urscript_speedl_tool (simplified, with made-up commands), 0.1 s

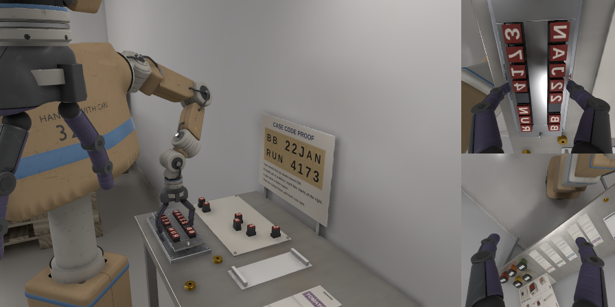R -164 150 304, 0 100 0, 28 0 96, 126, tips 0 -74 146, 0 74 147. L -186 595 1058, 0 100 0, 89 0 45, 91, tips 0 55 147, 0 -53 147. Base. Camera 630, 0 30 95, 100 0 0

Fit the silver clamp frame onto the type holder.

right: speedl(in_tool([0.002, 0.004, -0.002, 0.00, 0.00, 0.00]), a=5)
right: rq_move(0)
right: set_thumb([0.000, 0.000, 0.000])
right: set_index([0.000, 0.000, 0.000])
left: speedl(in_tool([-0.008, -0.003, 0.001, 0.00, 0.00, 0.00]), a=5)
left: rq_move(101)
left: set_thumb([0.000, 0.000, 0.000])
left: set_index([0.000, 0.000, 0.000])
set_base([0.000, 0.000, 0.00])
